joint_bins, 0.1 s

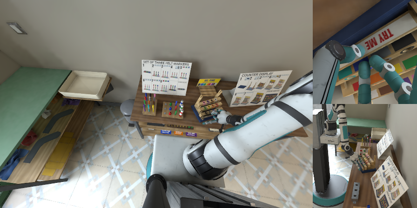R joints 53 34 133 88 35 -161, 419 -234 63, 56 21 -80, 73 33 60, 12, tips 0 -14 147, 109 -35 133, 9 11 146, -9 11 147, -113 -37 129. Torso joints 693. Base. Camera 9 192 844, 51 5 -86, 10 -99 0

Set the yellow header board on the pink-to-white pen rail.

128 127 128 127 128 130 20 128 128 128 128 128 128 128 128 128 128 128 128 128 128 128 128 128 128 128
